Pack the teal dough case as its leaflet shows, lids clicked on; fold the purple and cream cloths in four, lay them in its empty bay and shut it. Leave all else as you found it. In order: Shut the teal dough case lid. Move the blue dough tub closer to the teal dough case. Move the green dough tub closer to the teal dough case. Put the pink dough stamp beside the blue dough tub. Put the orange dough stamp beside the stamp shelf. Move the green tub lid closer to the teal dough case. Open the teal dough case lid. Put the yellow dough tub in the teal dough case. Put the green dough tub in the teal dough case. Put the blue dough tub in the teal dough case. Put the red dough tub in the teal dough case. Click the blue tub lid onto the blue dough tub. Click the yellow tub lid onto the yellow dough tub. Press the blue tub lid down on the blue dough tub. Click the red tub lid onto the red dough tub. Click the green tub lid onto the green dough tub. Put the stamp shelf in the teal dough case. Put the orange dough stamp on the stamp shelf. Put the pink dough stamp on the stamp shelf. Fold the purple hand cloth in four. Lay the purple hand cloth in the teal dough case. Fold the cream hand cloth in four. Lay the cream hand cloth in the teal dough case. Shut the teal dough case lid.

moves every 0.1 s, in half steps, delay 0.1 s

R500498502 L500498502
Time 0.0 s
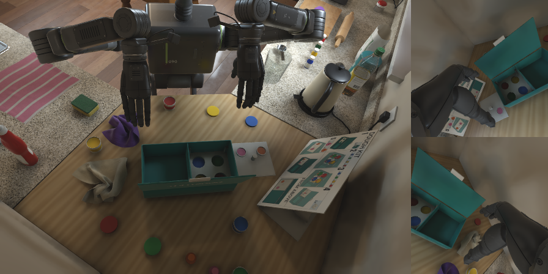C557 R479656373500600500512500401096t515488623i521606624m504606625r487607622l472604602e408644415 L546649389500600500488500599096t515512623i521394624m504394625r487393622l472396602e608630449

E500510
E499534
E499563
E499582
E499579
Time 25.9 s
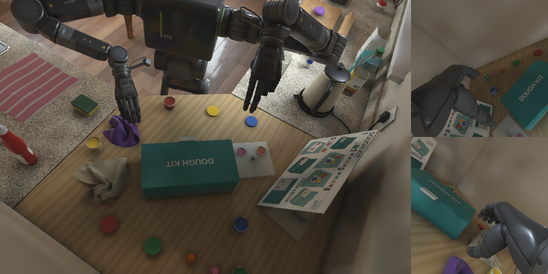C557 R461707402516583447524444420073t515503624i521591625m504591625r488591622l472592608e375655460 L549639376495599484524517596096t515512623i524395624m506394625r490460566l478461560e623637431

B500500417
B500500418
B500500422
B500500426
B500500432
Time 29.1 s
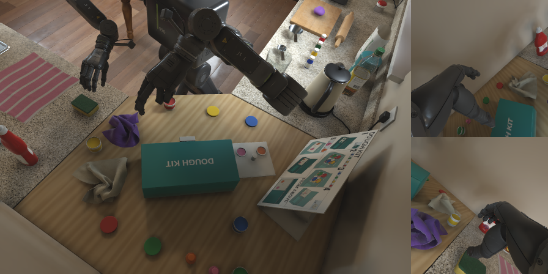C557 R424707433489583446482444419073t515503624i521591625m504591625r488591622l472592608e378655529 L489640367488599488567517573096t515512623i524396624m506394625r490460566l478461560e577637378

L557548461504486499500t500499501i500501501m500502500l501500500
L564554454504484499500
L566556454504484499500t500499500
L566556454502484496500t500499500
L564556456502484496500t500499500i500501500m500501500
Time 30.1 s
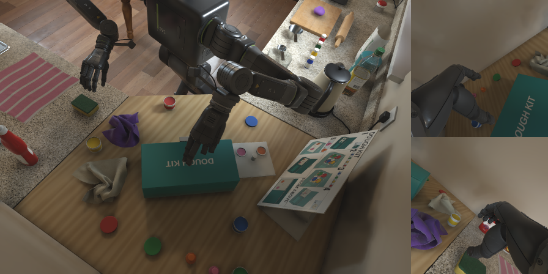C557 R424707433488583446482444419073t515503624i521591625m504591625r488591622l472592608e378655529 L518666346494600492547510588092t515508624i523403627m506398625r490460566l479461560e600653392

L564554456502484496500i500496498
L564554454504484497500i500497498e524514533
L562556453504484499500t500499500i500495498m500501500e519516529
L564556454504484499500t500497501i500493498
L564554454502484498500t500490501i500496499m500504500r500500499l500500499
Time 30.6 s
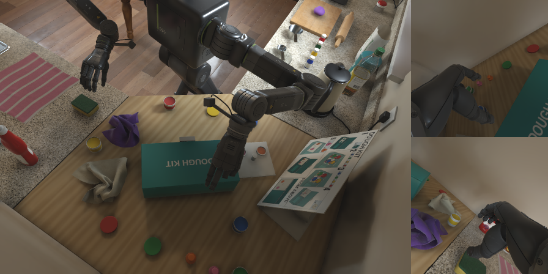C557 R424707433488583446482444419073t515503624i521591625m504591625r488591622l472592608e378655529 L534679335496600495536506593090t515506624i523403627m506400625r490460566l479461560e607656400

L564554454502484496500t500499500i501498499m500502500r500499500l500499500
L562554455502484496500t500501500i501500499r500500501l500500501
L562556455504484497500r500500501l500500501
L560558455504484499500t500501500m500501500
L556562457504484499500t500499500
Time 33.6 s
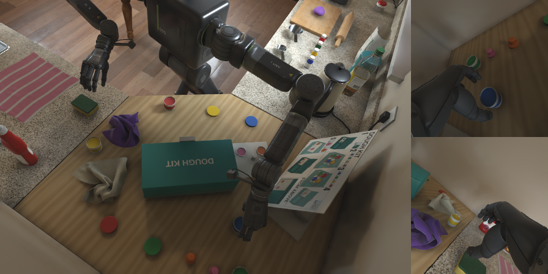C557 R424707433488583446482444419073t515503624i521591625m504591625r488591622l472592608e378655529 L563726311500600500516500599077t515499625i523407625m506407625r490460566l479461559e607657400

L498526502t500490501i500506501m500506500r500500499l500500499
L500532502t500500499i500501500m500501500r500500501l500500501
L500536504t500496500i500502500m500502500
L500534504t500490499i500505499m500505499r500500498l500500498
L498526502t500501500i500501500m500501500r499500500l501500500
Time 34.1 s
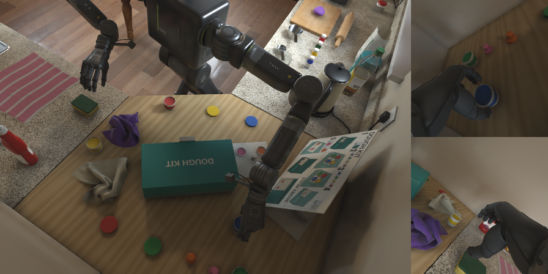C557 R424707433488583446482444419073t515503624i521591625m504591625r488591622l472592608e378655529 L563733311500600500516500599065t515492624i523412626m506412625r490460566l479461560e605657398

L500518502r500500501
Lr500500501l500500501
hold
L498498502
hold
Lt500498500m500502500
Lt500495500i500504500m500505500
Lt500495500
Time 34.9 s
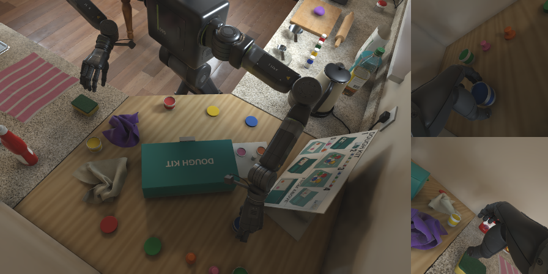C557 R424707433488583446482444419073t515503624i521591625m504591625r488591622l472592608e378655529 L563737311500600500516500599065t515493624i523413626m506413625r490460566l479461559e604657397

Lt500495500i500504500m500505500
Lt500496500i500504500m500505500
Lt500496500i500504500m500505500
Lt500496500i500504500m500505500
Lt500496500i500505500m500505500
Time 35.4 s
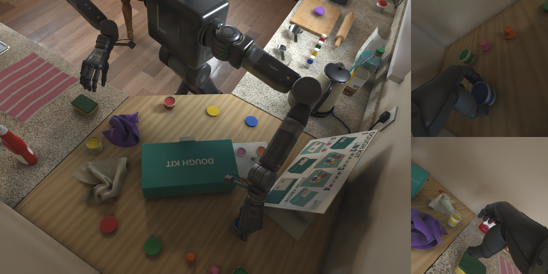C557 R424707433488583446482444419073t515503624i521591625m504591625r488591622l472592608e378655529 L563737311500600500516500599051t515486624i523419626m506421625r490460566l479461559e604657397

Lt500501500i500505500m500505500
Li500506500m501500500
Lt500498500i500501500m500501500
Lt500492499i500501499m500502499r500500499
Lt501487498i500502499m500505498r500500497l501500497
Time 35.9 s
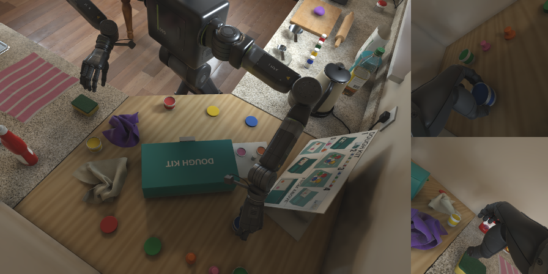C557 R424707433488583446482444419073t515503624i521591625m504591625r488591622l472592608e378655529 L563737311500600500516500599047t515487624i523425626m506424626r490460566l479461559e604657397

Lt501487498i500505499m500506498
Lr500500497
Li499506500m500507499r500500497l501500497
hold
Li499506499r500500497
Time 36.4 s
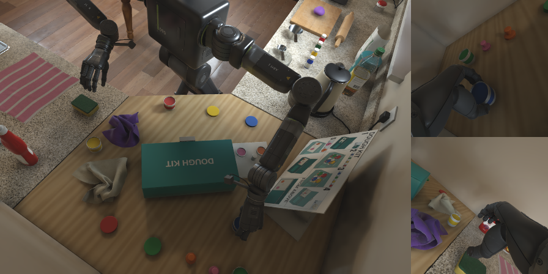C557 R424707433488583446482444419073t515503624i521591625m504591625r488591622l472592608e378655529 L563737311500600500516500599045t515484624i524424626m506425625r490460561l479461555e604657397

Lr500499497l500500498
hold
L498492502
L498482502r500499498l500499499
L498466502
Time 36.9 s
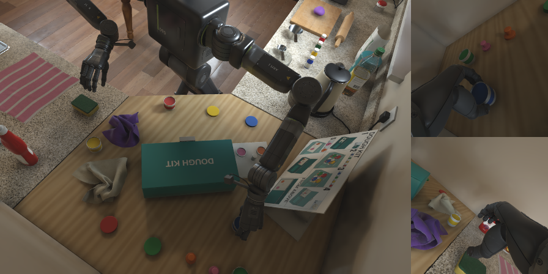C557 R424707433488583446482444419073t515503624i521591625m504591625r488591622l472592608e378655529 L563736311500600500516500599044t515484624i524424625m506425625r490459558l479461553e604657397

L498450502
L498436504r499499499l500499499
L493424509500502500500
L490418515500504500500
L485410524500506500500
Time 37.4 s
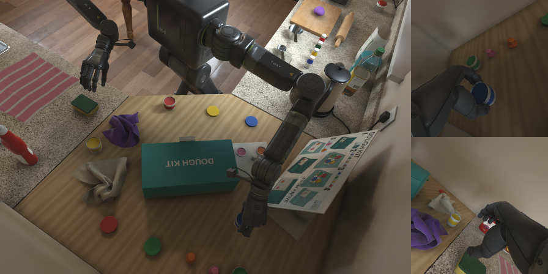C557 R424707433488583446482444419073t515503624i521591625m504591625r488591622l472592608e378655529 L563724312500600500517500599044t515484624i524424625m506425625r490458556l478459551e607656400

L478404532500508500500
L473404537500508500500
L467412542500512500500
L455426551500518500500
L444446562500524500500
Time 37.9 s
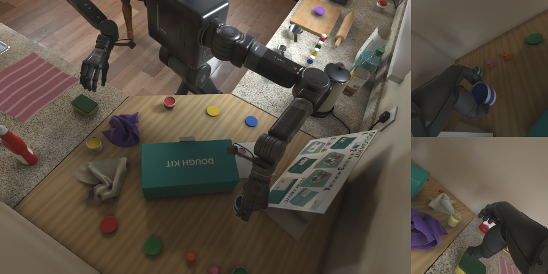C557 R424707433488583446482444419073t515503624i521591625m504591625r488591622l472592608e378655529 L557703320500600500524500597044t515484624i524424625m506425625r490458556l478459551e611656406

L433466568500530500500
L429484572502532500500
L424494573502534500500
L422496573502534500500
L423498571500534500500
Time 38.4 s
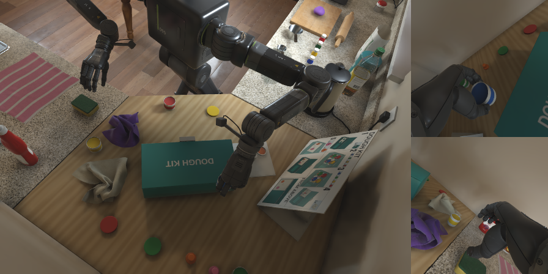C557 R424707433488583446482444419073t515503624i521591625m504591625r488591622l472592608e378655529 L541697336500600500547500588044t515484624i524424625m506425625r490458556l478459551e612655408

L422498573500532500500
L423498571500532500500
L425498571500532500500
L422498573502534500500
L424498573502534500500
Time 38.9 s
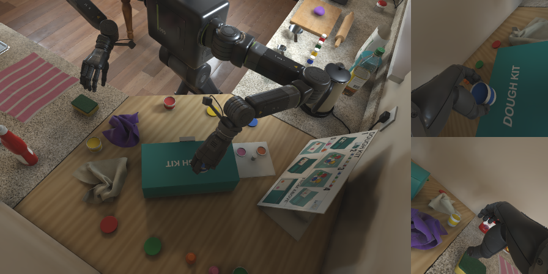C557 R424707433488583446482444419073t515503624i521591625m504591625r488591622l472592608e378655529 L524697353500600499569500573044t515484624i524424625m506425625r490458556l478459551e611654406

L424498573502534500500
L424498573500532500500
L422498573500532500500
L422498573500532500500
L422498573500534500500
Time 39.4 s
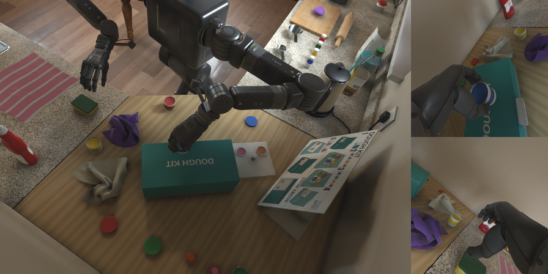C557 R424707433488583446482444419073t515503624i521591625m504591625r488591622l472592608e378655529 L506697370500600500585500552044t515484624i524424625m506425625r490458556l478459551e605654398

L424498573500534502500e448494447
L424500573502534502500
L427508571502532502500
L433528566500530500500
Re498500500 L444548558500524500500e441488458
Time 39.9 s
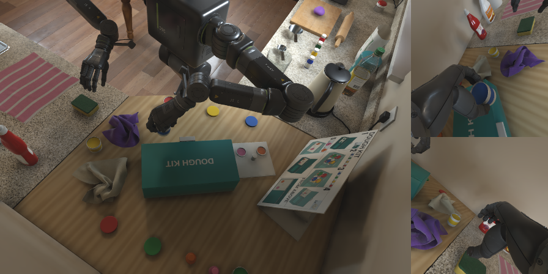C557 R424707433488583446482444419073t515503624i521591625m504591625r488591622l472592608e378654529 L489698387500600500596500527044t515484624i524424625m506425625r490458556l478459551e592654385

L460570545e451492470
L476588533e463500477
L486600529
L491598521
L492596517
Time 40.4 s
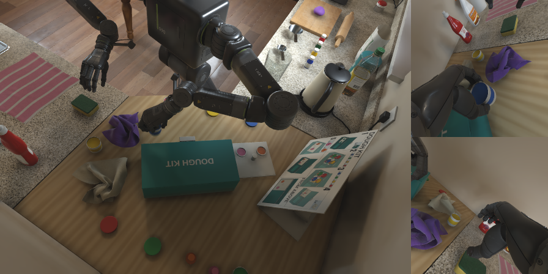C557 R424707433488583446482444419073t515503624i521591625m504591625r488591622l472592608e378655529 L481717395500600500598500519044t515484624i524424625m506425625r490458556l478459551e581655378

L492586515
L495560509
L497538506
L500524502
L500520502
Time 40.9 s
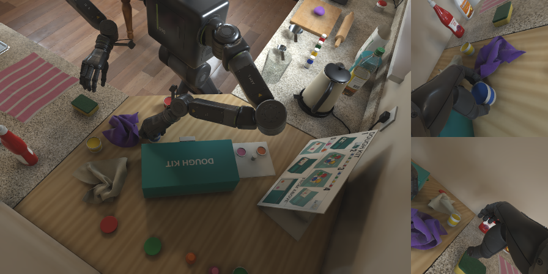C557 R424707433488583446482444419073t515503624i521591625m504591625r488591622l472592608e378655529 L480733398500600500598500519044t515484624i524424625m506425625r490458556l478459551e575663375

L500516500
L500510500
L500504500
hold
hold
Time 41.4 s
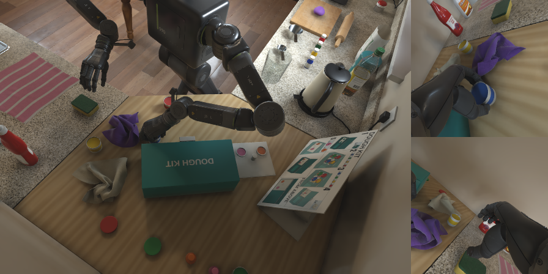C557 R424707433488583446482444419073t515503624i521591625m504591625r488591622l472592608e378655529 L480737398500600500598500519044t515484624i524424625m506425625r490458556l478459551e575664375

hold
hold
L502498502
hold
hold
L502498502
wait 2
Lt500490499i500504499m500506498r500499499l500499500
L500498500t500496500i500502500m500502500
Lt500501500i500499500m500499500r500501500l500501500
Lt500501500r500501500l500501500
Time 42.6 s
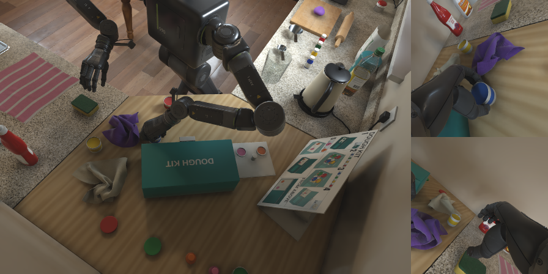C557 R424707433488583446482444419073t515503624i521591625m504591625r488591622l472592608e378655529 L480737398500600500598500519046t515485624i524424625m506425626r490457556l478458551e575664375

Lt500501500i500498500m500498500
Lt500502500i500498500m500498500
Lt500504500i500495500m500495500r500500501l501500501
Lt500507500i500492500m500491500r500502503l501502502
Lt500505500r500501506l501501505
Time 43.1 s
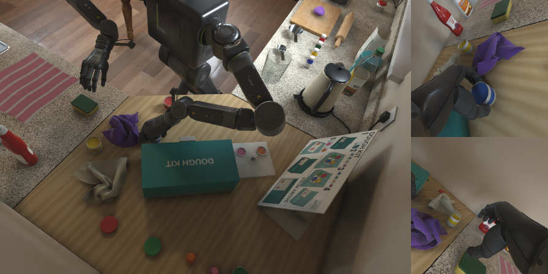C557 R424707433488583446482444419073t515503624i521591625m504591625r488591622l472592608e378655529 L480737398500600500598500519054t515489624i524419625m506420626r490459557l478459552e575664375

hold
Lr500500503l500500503
Lr500500502l500500502
Lr500500502
Lr500500502l501500502
Lr500500502
Lr500500502
Ll500500501
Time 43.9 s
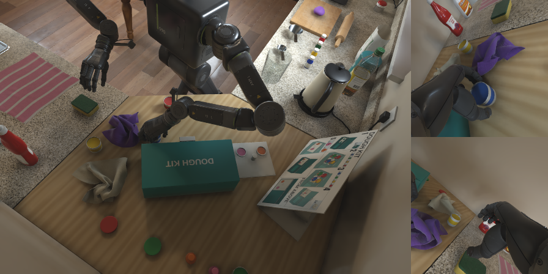C557 R424707433488583446482444419073t515503624i521591625m504591625r488591622l472592608e378655529 L480737398500600500598500519064t515493624i524414625m507414626r490460565l479461559e575664375

Lr500500501
L500494502
L500484502
L500468502
L500452500
L502440498e512472503
L505430495e517468506
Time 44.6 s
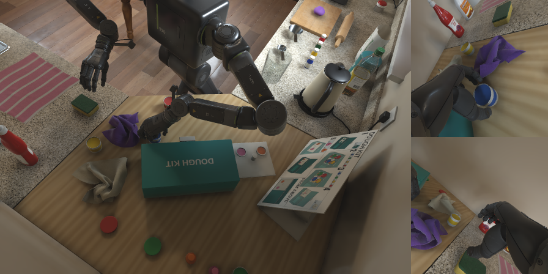C557 R424707433488583446482444419073t515503624i521591625m504591625r488591622l472592608e378655529 L480732398500600500598500519064t515493624i524414625m507414626r490460566l478461559e576663376

L510422487e523464511
L513414477
L518410468
L525412459
L534426450500494500500t500501500i500498500m500499500
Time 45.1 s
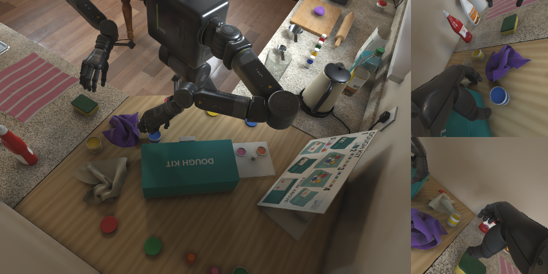C557 R424707433489583446482444419073t515503624i521591625m504591625r488591622l472592608e378655529 L483714394500600500598500519064t515493624i524414625m507414626r490460566l478461559e583655379

L541448445500480500500
L548470437498468500500t500502500i500498500m500498500
L553486432498462502500
L557494429498462502500t500502500i500498500m500498500
L558498427498462502500
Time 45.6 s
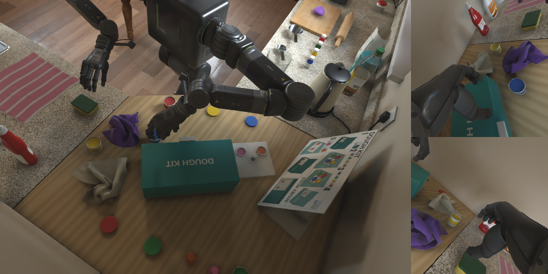C557 R424707433488583446482444419073t515503624i521591625m504591625r488591622l472592608e378655529 L493702380499600499594501535067t515494624i524412625m507412626r490460566l478461559e595654387

L558498427498462500500t500502500i500498500m500498500
L558500427498462500500
L558500425498460502500t500502500i500498500m500498500
L558498427498460502500
L558498427498460502500t500502500i500498500m500498500
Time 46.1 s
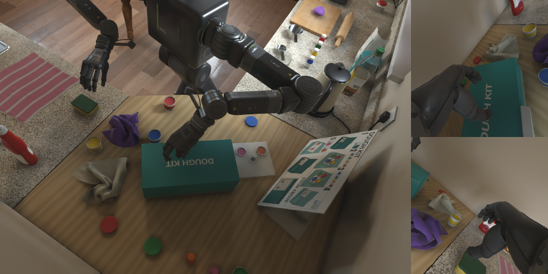C557 R424707433488583446482444419073t515503624i521591625m504591625r488591622l472592608e378655529 L506702363498600498578503562072t515496624i524410625m507410626r490460566l478461559e603655396

L556500426498462502500t500502500
Re502500500 L554502426498464502500t500502500i500498500m500498500e509508511
L552504424498464502500
L552506422498466500500t500501500
L552508420498470500500
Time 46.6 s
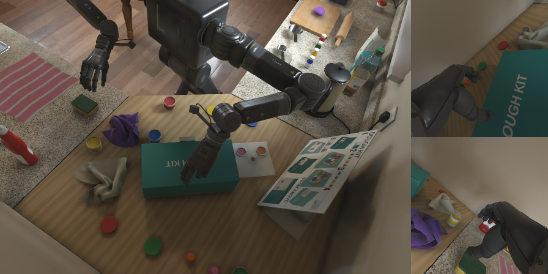C557 R424707433488583446482444419073t515503624i521591625m504591625r488591622l472592608e378655529 L520703345497600496555505583077t515499624i524407625m507407626r490460566l478461559e607656400

L551510418498476500500
L549514415498480500500
L547516415496480500500
L547516415496480500500
L547516415496480500500
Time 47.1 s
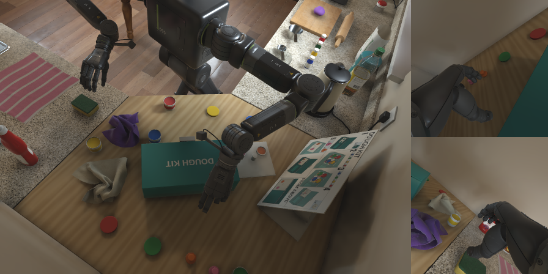C557 R424707433488583446482444419073t515503624i521591625m504591625r488591622l472592608e378655529 L532706325498600494537506593078t515499624i524407625m507407626r490460566l478461559e605656398

L547518413498480500500
L545518415498480500500
L547518415496480501500
L547518415496480500500e468496468
L547518415496480500500e464494465
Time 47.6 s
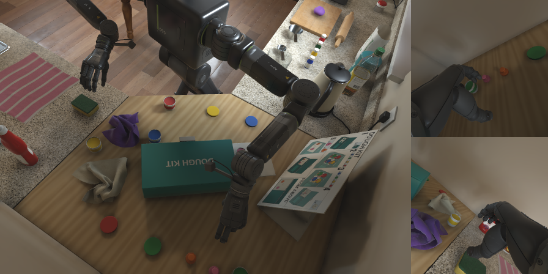C557 R424707433488583446482444419073t515503624i521591625m504591625r488591622l472592608e378655529 L543711304499600493522507597078t515500624i524407625m507407626r490460566l478461559e600656392

L547518415498480500500
L547518413496478500500
L545520417496480500500
Re498500498 L540526424496482500500e437502456
L530534435498486500500
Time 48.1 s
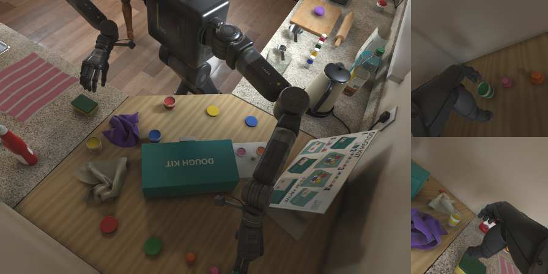C557 R424707433488583446482445419073t515503624i521591625m504591625r488591622l472592608e378654529 L555716283500600491505509599078t515500624i524407625m507407626r490460566l478461559e589656383

L518538450
L510548465498496500500t500499500i500501500m500501500
L505552476
L502554484t500497500i500504500m500503500
L499550494t500495500i500502500
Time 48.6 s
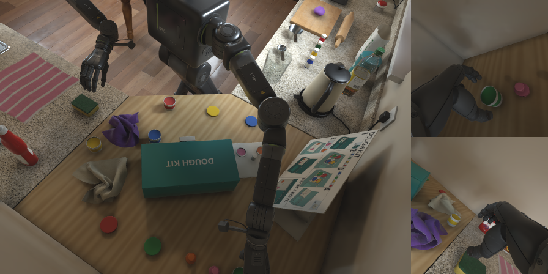C557 R424707433488583446482444419073t515503624i521591625m504591625r488591622l472592608e378654529 L560727271500600490498510599077t515499624i524407625m507407626r490460566l478461559e575660375

L500546500t500499500m500501500
L500534502t500498500i500501500m500501500
L500524504t500494500i499504500m500503499r500500499l501500499
Lt500499500i500501500m499500500r500500501l501500500
L500502504i500501500m500501500r500500501
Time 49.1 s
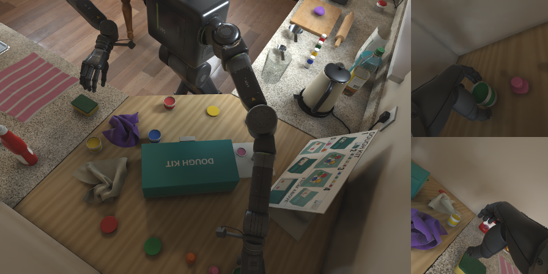C557 R424707433488583446482444419073t515503624i521591625m504591625r488591622l472592608e378654529 L560737270500599490499510599069t515494624i524411625m507410625r490460566l479461559e568667373

Ll500500501
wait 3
L500494504
L498494504
hold
hold
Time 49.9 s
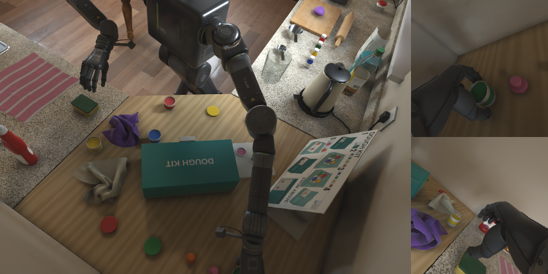C557 R424707433488583446482444419073t515503624i521591625m504591625r488591622l472592608e378654529 L560738270501599490498510599068t515495624i524412625m507411625r490460567l479461560e568667373

hold
Lt500498500i500502500m500502500
Lt500495500i500505500m500505500
Lt500495500i500505500m500505500
Lt500495500i500505500m500505500
Lt500496500i500505500m500505500
Lt500496500i500505500m500505500
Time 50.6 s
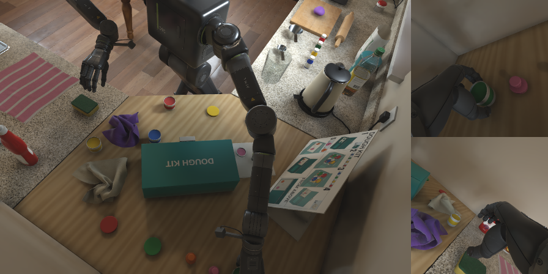C557 R424707433488583446482444419073t515503624i521591625m504591625r488591622l472592608e378654529 L559738270501599490499510599058t515490624i524417625m507417625r490460567l479461560e568667373

Lt500496500i500505500m500505500
Lt500496500i500505500m500505500
Lt500496500i500505500m500505500
Lt500501500i499500500m500505500
Lt500497500i500501500m500501500r500500499
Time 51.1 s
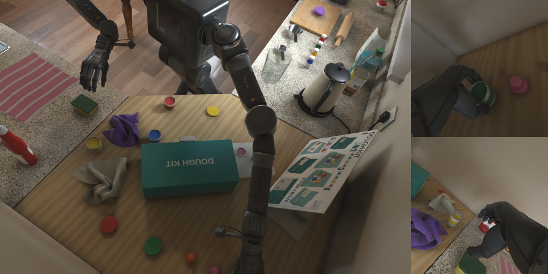C557 R424707433488583446482444419073t515503624i521591625m504591625r488591622l472592608e378654529 L559738270501599490499510599046t515486624i524424626m506424626r490460567l479461560e568667373

Lt500492499i500503499m500502499r500500498l500500498
Lt501486498i500506499m500504498r500500497
Lr500500497l501500497
Li499507499m500506498r500500497
Lr500500497l501499497
Lm500506499r500500497
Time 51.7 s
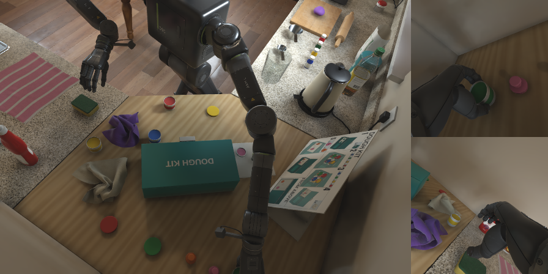C557 R424707433488583446482444419073t515503624i521591625m504591625r488591622l472592608e378654529 L559738270501599490498510599044t515484624i524424625m507425625r490460562l479461556e568667373

Lr500500497l500500498
L500490504r500500497l500500498
L500480504
L500464504r500499498l500499498
L497448508
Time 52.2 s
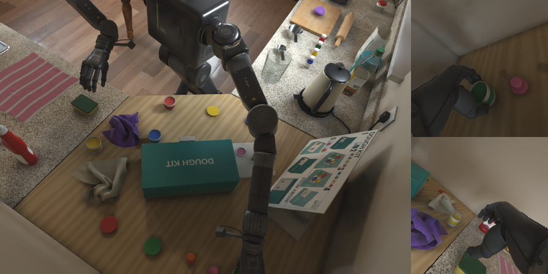C557 R424707433488583446482445419073t515503624i521591625m504591625r488591622l472592608e378654529 L559736270501599490498510599044t515484624i524425625m507425625r490460558l479460553e569666373

L494436519500502500500
L487430543500508500500r499499499l500499499
L480430564500514500500
L476432580500516500500
L473436583500516500500r500499499
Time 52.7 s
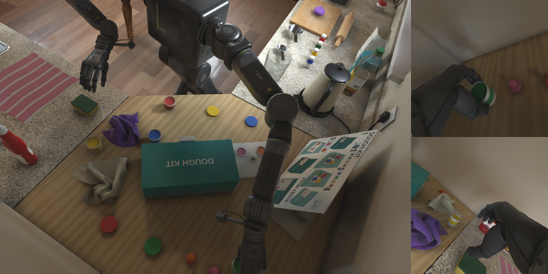C557 R424707433489583446482444419073t515503624i521591625m504591625r488591622l472592608e378654529 L557722278500599489504511599044t515484624i524425625m507425625r490459557l478458551e582658378

L469438587500516502500
L467438587502518502500
L467440587502518500500
L467444585502518500500e547506546
Re502504500 L463452586500520500500e541512543
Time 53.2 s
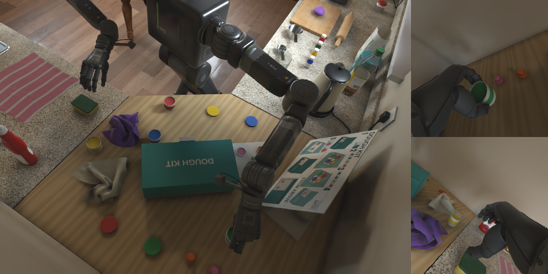C557 R424707433488583446482444419073t515503624i521591625m504591625r488591622l472592608e378654529 L550708298499599489517511598044t515484624i524425625m507425625r490458556l478458551e598654391

L461460584502524500500
L460470578502530500500
L459480567502536500500
L458490563502540500500
L458492563502542500500
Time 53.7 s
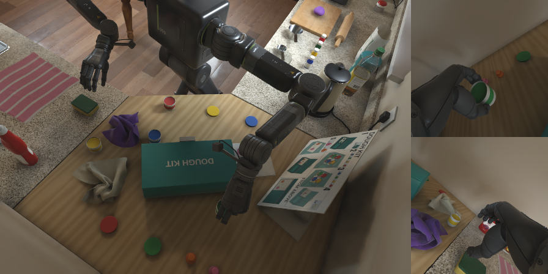C557 R424707433488583446482444419073t515503624i521591625m504591625r488591622l472592608e378655529 L541701315496599490539511592044t515484624i524425625m507425625r490458556l478458551e606656399

L456496565502542500500
L456496563500540500500
L454498563500540500500
L456498563500540500500
L456498563500540500500
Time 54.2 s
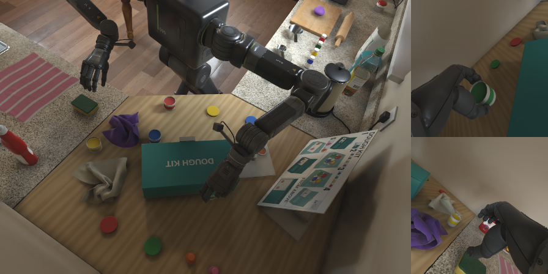C557 R424707433488583446482444419073t515503624i521591625m504591625r488591622l472592608e378655529 L531701330493599492567510574044t515484624i524425625m507425625r490458556l478458551e609656403

L456498563502540500500
L456498563502540500500
L456498563502540500500
L456498565500540500500
L458498565500540500500
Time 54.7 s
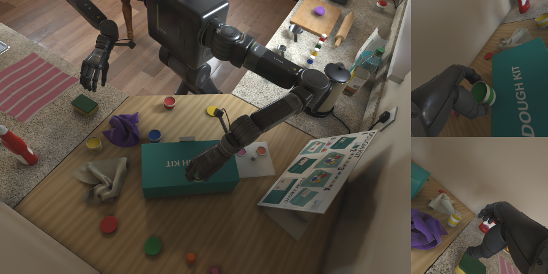C557 R424707433488583446482444419073t515503624i521591625m504591625r488591622l472592608e378655529 L521701345491599495587510549044t515484624i524425625m507425625r490458556l478458551e610655404

L462498566500540500500
L466498566502538500500
L467498572502538502500
L468498581500540500500
L471500589500540500500
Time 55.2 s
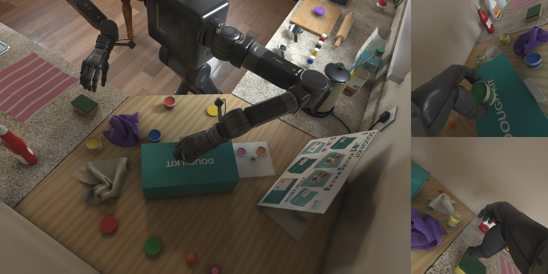C557 R424707433488583446482444419073t515503624i521591625m504591625r488591622l472592608e378655529 L513701361489599498598511519044t515484624i524425625m507425625r490458556l478458551e609655403

L474500596500540500500
L478500598502540500500
L482500598500540500500
L483500601500540500500
L484504599500540500500
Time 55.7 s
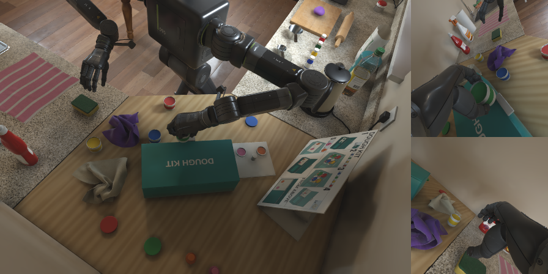C557 R424707433488583446482444419073t515503624i521591625m504591625r488591622l472592608e378655529 L508701384490599501598511486044t515484624i524425625m507425625r490458556l478458551e609655403

L486508595502540500500
L488522583502534500500
L492548567502524500500
L494572548500514500500
L498590530
